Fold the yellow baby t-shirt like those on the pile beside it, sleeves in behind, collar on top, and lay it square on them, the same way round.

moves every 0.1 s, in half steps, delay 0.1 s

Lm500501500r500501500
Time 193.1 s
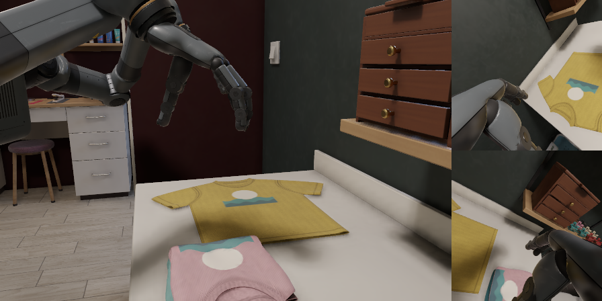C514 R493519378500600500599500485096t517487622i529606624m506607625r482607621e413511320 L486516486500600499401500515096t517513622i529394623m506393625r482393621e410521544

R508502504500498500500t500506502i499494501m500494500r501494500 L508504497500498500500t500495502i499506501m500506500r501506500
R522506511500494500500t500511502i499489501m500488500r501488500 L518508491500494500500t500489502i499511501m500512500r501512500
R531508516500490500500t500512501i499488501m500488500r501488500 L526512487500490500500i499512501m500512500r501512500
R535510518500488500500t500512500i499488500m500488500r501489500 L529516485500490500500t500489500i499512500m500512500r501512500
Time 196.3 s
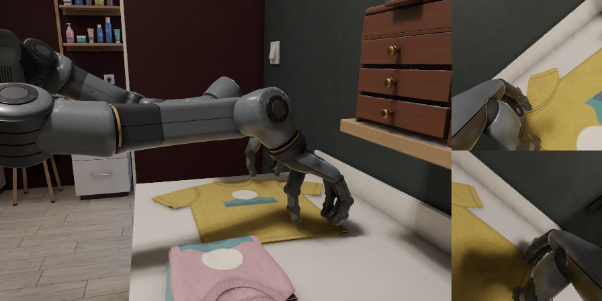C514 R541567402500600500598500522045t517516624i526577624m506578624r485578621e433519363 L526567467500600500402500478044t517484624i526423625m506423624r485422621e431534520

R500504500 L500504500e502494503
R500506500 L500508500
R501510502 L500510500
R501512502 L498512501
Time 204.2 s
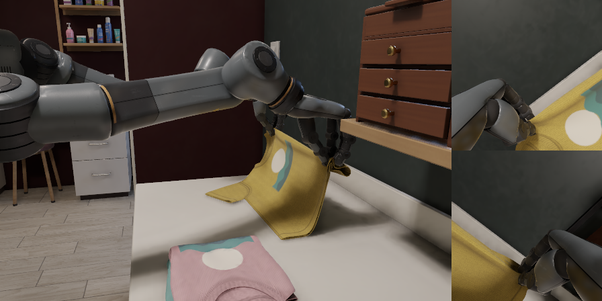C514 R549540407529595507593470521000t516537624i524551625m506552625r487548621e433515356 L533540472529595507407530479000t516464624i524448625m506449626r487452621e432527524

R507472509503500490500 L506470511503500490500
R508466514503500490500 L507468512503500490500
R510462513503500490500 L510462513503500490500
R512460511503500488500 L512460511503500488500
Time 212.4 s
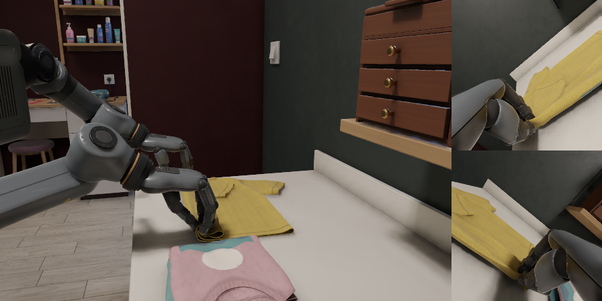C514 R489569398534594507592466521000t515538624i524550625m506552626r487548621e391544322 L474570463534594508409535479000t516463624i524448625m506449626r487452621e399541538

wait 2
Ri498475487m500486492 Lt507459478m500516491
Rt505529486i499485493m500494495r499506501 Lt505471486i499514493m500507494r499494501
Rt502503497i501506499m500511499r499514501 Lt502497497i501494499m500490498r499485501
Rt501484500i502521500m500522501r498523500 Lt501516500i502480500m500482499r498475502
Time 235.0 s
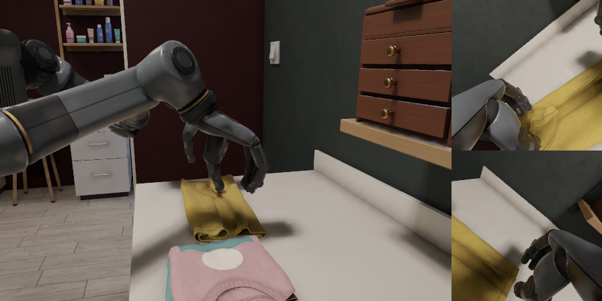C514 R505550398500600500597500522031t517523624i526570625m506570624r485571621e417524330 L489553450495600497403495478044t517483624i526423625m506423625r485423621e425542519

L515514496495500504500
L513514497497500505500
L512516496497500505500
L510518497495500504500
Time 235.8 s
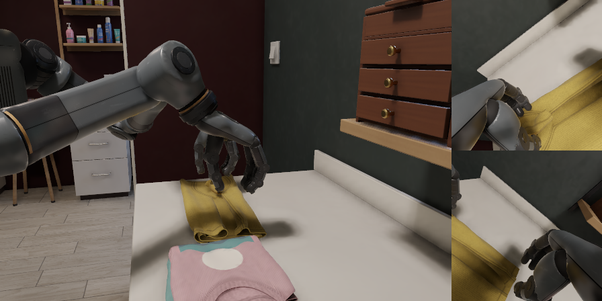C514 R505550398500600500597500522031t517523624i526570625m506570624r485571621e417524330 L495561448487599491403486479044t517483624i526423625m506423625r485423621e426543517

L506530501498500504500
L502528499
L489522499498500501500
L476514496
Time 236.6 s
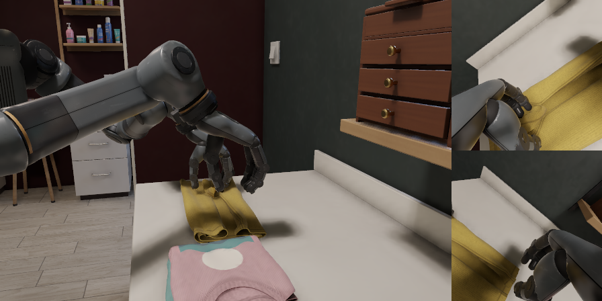C514 R505550398500600500597500522031t517523624i526570625m506570624r485571621e417524330 L489569447485598489404483479044t517483624i526423625m506423625r485423621e421547518

L465500495
L465500495
L466500496
L469498497
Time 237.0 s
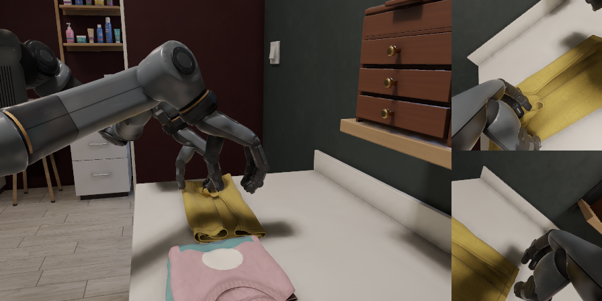C514 R505550398500600500597500522031t517523624i526570625m506570624r485571621e417524330 L482569446485598489404483479044t517483624i526423625m506423625r485423621e418549519

L471492495503500498500
L473486496505500496500
L481482495505500496500
L492480496503502495500
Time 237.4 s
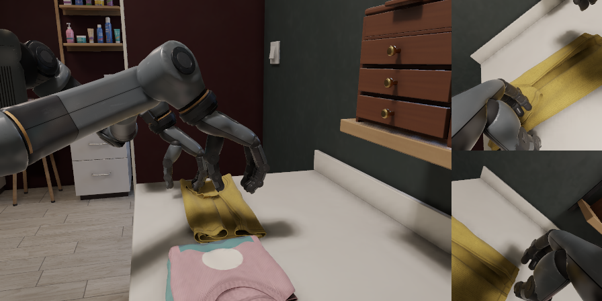C514 R505550398500600500597500522031t517523624i526570625m506570624r485571621e417524330 L476567445487599491403485479044t517483624i526423625m506423625r485423621e416549520

L498478497505502493500
L498480497506504495500e514488502
L498480497503504495500
L498480497503504495500
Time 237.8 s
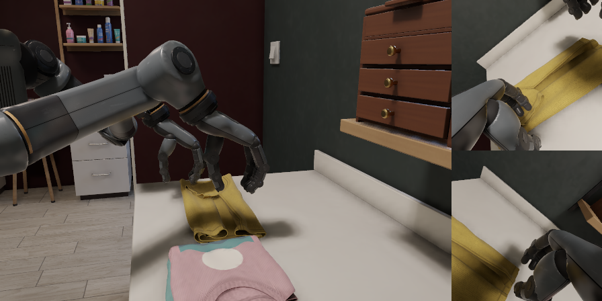C514 R505550398500600500597500522031t517523624i526570625m506570624r485571621e417524330 L474563445491599495403490480044t517483624i526423625m506423625r485423621e419548520

L499480496502506496500
L500480497502508496500
L500482497503506495500
L499482496503506495500
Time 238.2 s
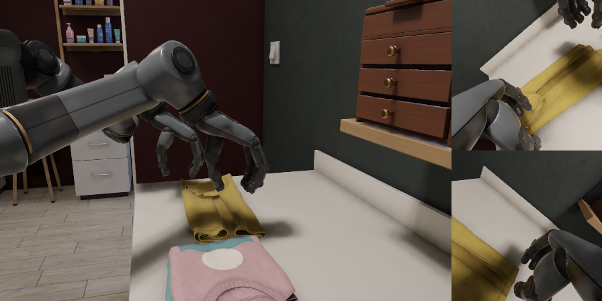C514 R505550398500600500597500522031t517523624i526570625m506570624r485571621e417524330 L474558444494600497401494484044t517483624i526423625m506423625r485423621e420546520

L499482496502506496500
L499484496502506496500
L500484497502508496500
L500486497502506496500
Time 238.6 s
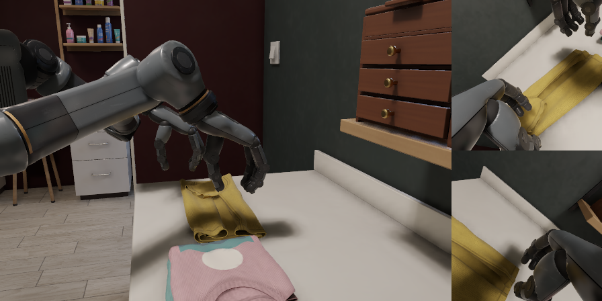C514 R505550398500600500597500522031t517523624i526570625m506570624r485571621e417524330 L474555443498600499401498488044t517483624i526423625m506423625r485423621e422545520

L500490497
hold
L500500500500502500500
hold
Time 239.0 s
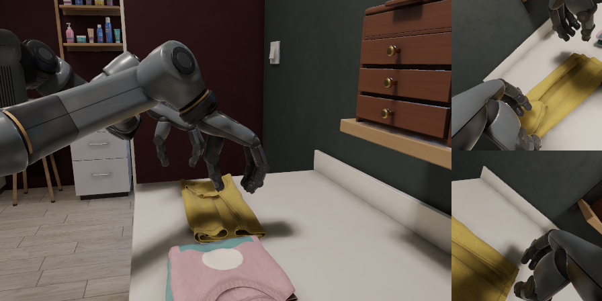C514 R505550398500600500597500522031t517523624i526570625m506570624r485571621e417524330 L474553443500600500400500491044t517483624i526423625m506423625r485423621e423544519

hold
R497500500500496500500t500502500i500498500m500498500r500498500 L504500499500502500500t500496500i500503500m500503500r500504499
R496500498500490500500t500505499m500499500 L509500498500506500500t500493500i499506500m500506500r501506499
R495500497500488500500t500502500m500499500 L510498500500510500500t500494500
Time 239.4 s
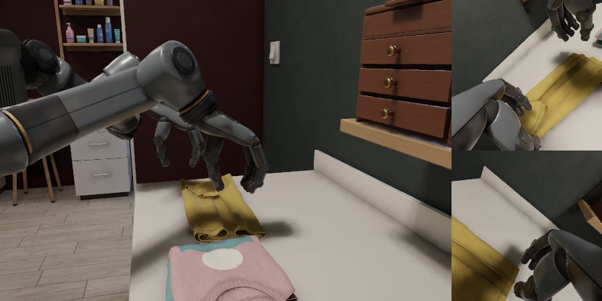C514 R504550398500600500597500523030t517523624i526570625m506570624r485570621e417524330 L475553443500600500400500492043t517483624i526423625m506423625r485423621e423544520

R495500497500488500500t500505499i500498500m500499500 L510498500500510500500t500495500i499506500m500506500r500505500
R496500498499488498500t500499500i500500501 L512500498499508498500i500503499m500502499
R496498498499488498500i500501500 L513500497499510498500t501487497i499508498m500504498
R495500497500486500500i500501500 L513500497500512500500t500498500i500502500m500501500
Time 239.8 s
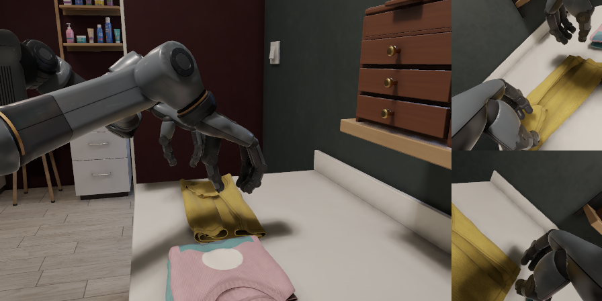C514 R503550397500600499595500532024t517527623i525568625m506568624r485569621e416524328 L477552442500600500400500499029t517476624i526431625m506430625r485430621e423543521

R495500497500484500500 L512500496500512500500t500493498i500505499m500503500
R493500495500484500500 L513500494500512500500t499506501i500497501m500500501
R493500495500482500500 L516500495497514500500
R492502496500480500500 L518498493497516500500
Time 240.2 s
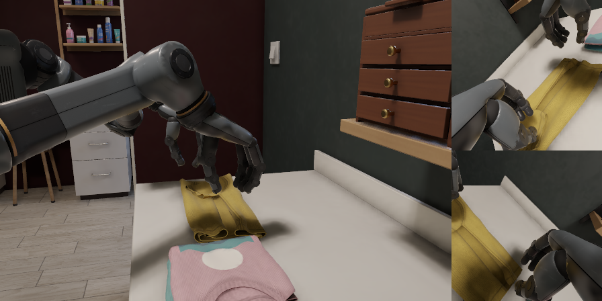C514 R502550396501600499589500545027t517525623i526569625m506568624r485569621e414523326 L481553441500600500401500510022t517471623i525434624m506432624r485431621e423542522

R492502496500480500500 L518498493500516500500m500499500
R492502496500478500500 L520500489500516500500
R492502496499478498500 L521500488497518500500
R492502496499476498500 L523500487497520500500
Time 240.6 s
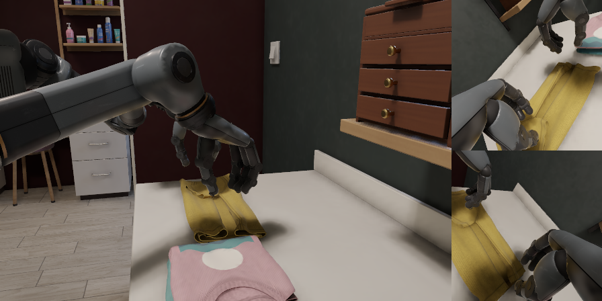C514 R501551396501600499582500557027t517525623i526569625m506568624r485569621e413523325 L484553440500600499402500521027t516475623i525432625m506431625r485431621e424541522

R490502497500474500500 L523500487500522500500
R491504495500474500500 L523500484500524500500
R491504495499474498500 L525500483497524500500
R491504495499474498500 L526500482497524500500
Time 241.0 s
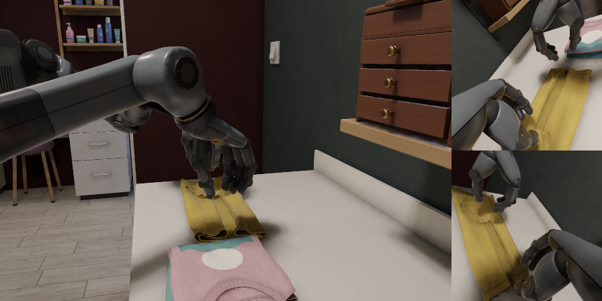C514 R498552395502600499568499574027t517525623i526569625m506568624r485569621e412522323 L490553436499600498408500540027t516475623i525432625m506431625r485431621e427539521

R490504497500472500500 L526498482497524500500
R490504497498470501500 L525498480498524501500
R490504497499472498500 L527500479498526501500
R490504497499472498500 L528502478497528500500
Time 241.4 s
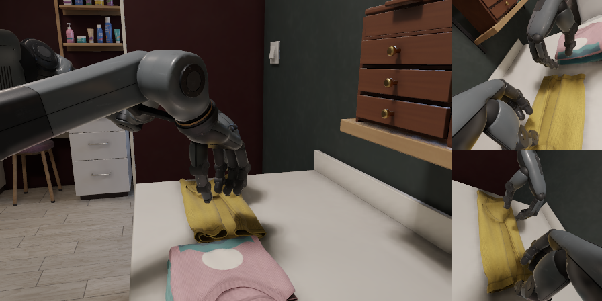C514 R496553394503600498550500587027t517525623i526569625m506568624r485569621e412522323 L496552431498600498417500556027t516475623i525432625m506431625r485431621e431537518

R490506497499470498500 L530502476497528500500
R489504499499470498500 L531504475498528501500
R489506499499470498500 L532506472498528501500
R490508497499472498500 L530508471498528501500
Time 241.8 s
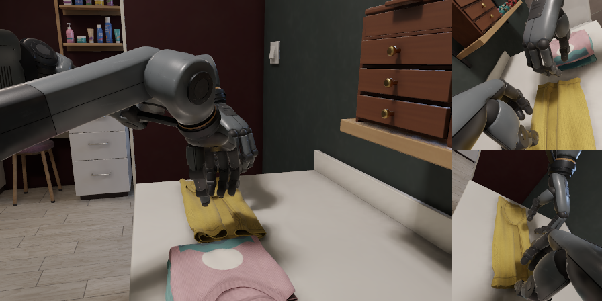C514 R494554394505600498529500596027t517525623i526569625m506568624r485569621e413521324 L502553426496600497432500573027t516475623i525432625m506431625r485431621e436534512

R492508496502474499500 L526508469497528500500
R490508497502474499500 L523508468497526500500
R493508498499476498500 L523510468498524501500
R494508499499480498500 L521510468498520501500
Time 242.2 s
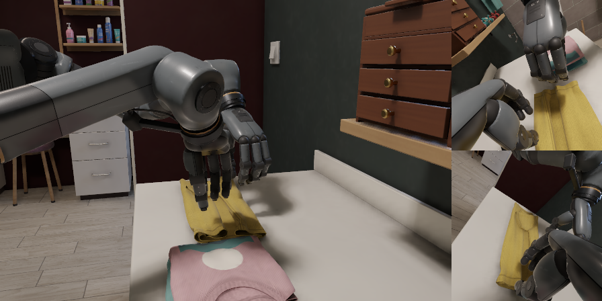C514 R492555393506600500511499599027t517525623i526569625m506568624r485569621e414522325 L508555420495600497447500585027t516475623i525432625m506431625r485431621e440532507

R497508500500482500500 L516510469498518501500
R497508500500484500500 L512510470500516500500
R497508500500488500500 L509508470500512500500
R500512500500490500500 L506510469500510500500
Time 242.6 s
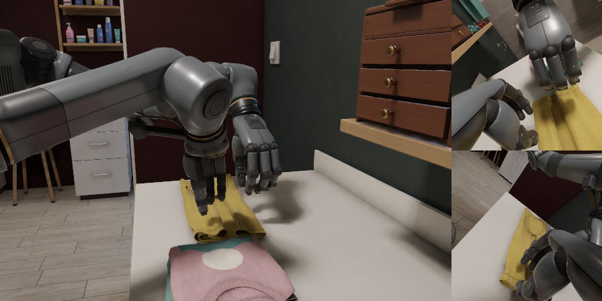C514 R491557393507600500497500600027t517525623i526569625m506568624r485569621e415522326 L511557413493600497460500592027t516475623i525432625m506431625r485431621e444530498

R501512502500490500500 L505512471499510498500
R500514503500490500500 L506514472499508498500
R500514503500492500500 L506514472500508500500
R500516503500494500500 L503514472500506500500
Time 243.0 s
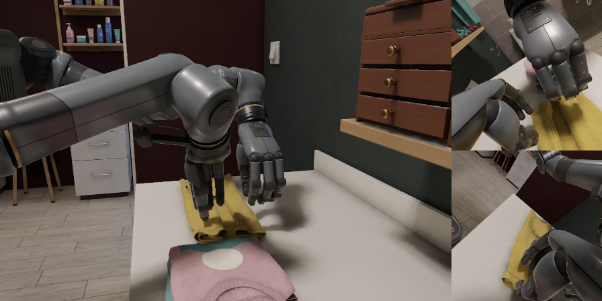C514 R492560393507600501489500599027t517525623i526569625m506568624r485569621e416523328 L513560406493600497467500594027t516475623i525432625m506431625r485431621e446529492

R500514503500494500500 L502514473500506500500
R500514503500494500500 L501514476500506500500
R501514502500496500500 L501514476
R501508502 L500508484499502498500
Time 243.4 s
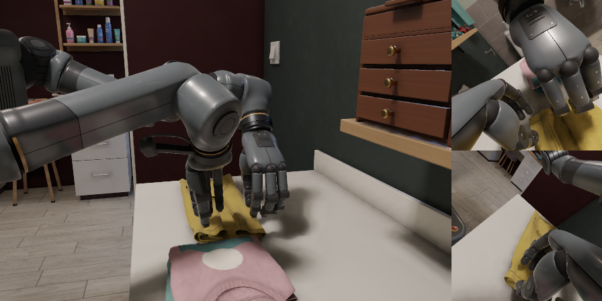C514 R492563394507600502484500599027t517525623i526569625m506568624r485569621e417524330 L513563400493600498472500596027t516475623i525432625m506431625r485431621e447528486

hold
L500500500500500500500
hold
hold
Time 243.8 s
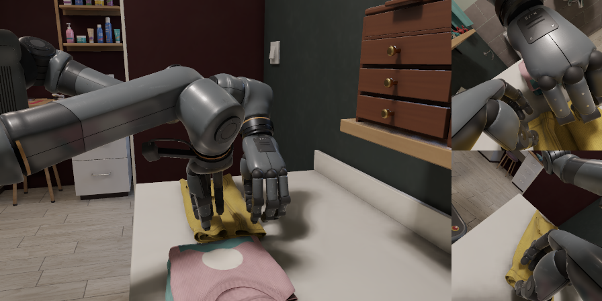C514 R492564394507600502483500599027t517525623i526569625m506568624r485569621e417524330 L513564398493600498473500596027t516475623i525432625m506431625r485431621e447528484

R500504500501500502500 L500502500
R501506502504498502500 L500506500502500499500
R501510504504498502500 L499510498
R502512503504500502500 L499512498
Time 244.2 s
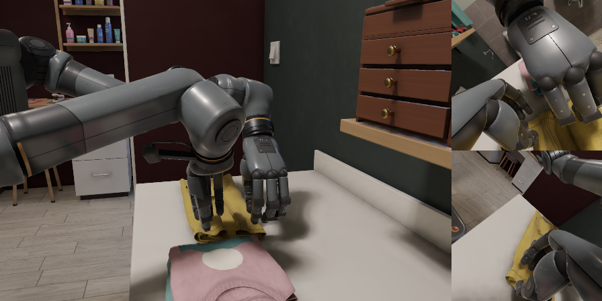C514 R492565394506600503483498598027t517525623i526569625m506568624r485569621e417525331 L513565398494600498473500596027t516475623i525432625m506431625r485431621e447528483

R501514502505500503500 L499514498503500500500
R500514503507500502500e501502502 L499516498
R500516503 L499516498
R501516502 L498516501
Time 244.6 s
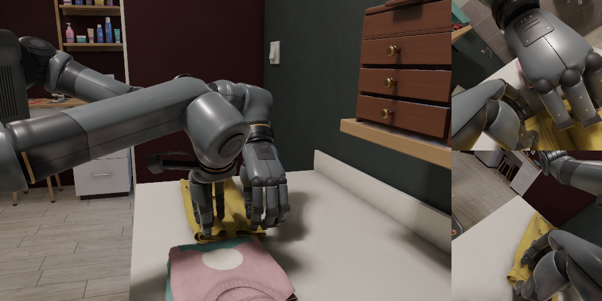C514 R492568395504600507482494598027t517525623i526569625m506568624r485569621e418526332 L513568398494600500473498596027t516475623i525432625m506431625r485431621e447529483

R500514503 L500514503
R500512500 L501514502
R499510498 L500512500
R499508498 L499508498
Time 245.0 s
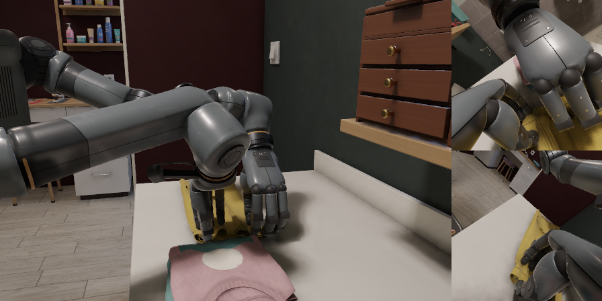C514 R492571395504600508482493598027t517525623i526569625m506568624r485569621e417527332 L513571398494600500473498596027t516475623i525432625m506431624r485431621e446530482

R500504500
L500506500
Rm500501500
Lt501499501
Rt500502501i500497500m500498501r500498500 Lt501497500i500503500m500502500r500502500
R500502503t500504500i500495500m500496500r500495500 L498506504t500495500i500505500m500505500r500504500
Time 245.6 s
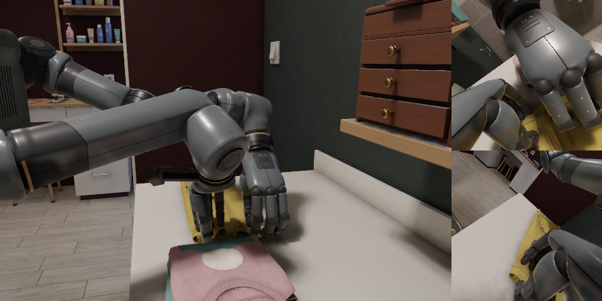C514 R492572395505600508483493598027t517525623i525569625m506568624r485569621e417527332 L513572398494600500473498596027t517475624i525432625m506432624r485431621e446530482

R499502506i499495500m500495500 L498506507t500494500i499505500r500504500
R499504506501500502500t500505500i499494500m500494500r500495500 L498506507i499506500m500505500r500504500
R499504506t500504500i499494500m500495500r500495500 L499506506t501495500i499506500m500505500r500504500
R499502506t500504500i499494500m500495500r500495500 L499508506t500495500i499506500m500505500r500504500
